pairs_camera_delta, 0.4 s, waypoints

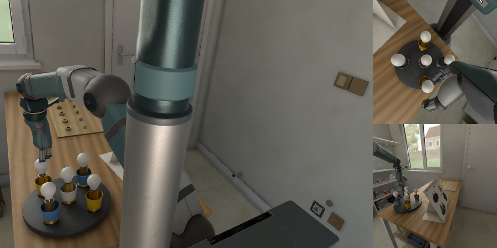R -488 78 948, -44 43 79, 34 89 -30, 56, tips 15 11 124, 21 82 126, 4 83 125. Base. Camera 796, 14 -88 -44

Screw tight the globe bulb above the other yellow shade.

position x=-5 y=+6 z=+0 rotation rx=+1.3 ry=-7.8 rz=-4.0 thumb thumb_x=+0 thumb_y=+0 thumb_z=+0 index index_x=+0 index_y=+0 index_z=+0 middle middle_x=+0 middle_y=+1 middle_z=+0
